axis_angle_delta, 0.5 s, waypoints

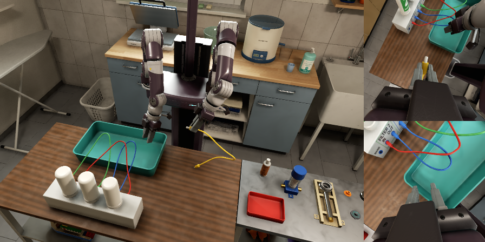R 405 -108 207, 23 -20 -95, -65 -76 0, 33. L 451 132 380, 16 -43 -89, -96 -26 -4, 14. Base. Camera 1277 251 1148, -73 -15 -66, -23 97 3

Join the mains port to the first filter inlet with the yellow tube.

right position: 0.0 -0.1 0.0
left position: 0.3 4.7 9.3; rotation: -0.22 -0.10 0.97 38.4; gripper: 0.0
base: 0.0 0.0 0.0
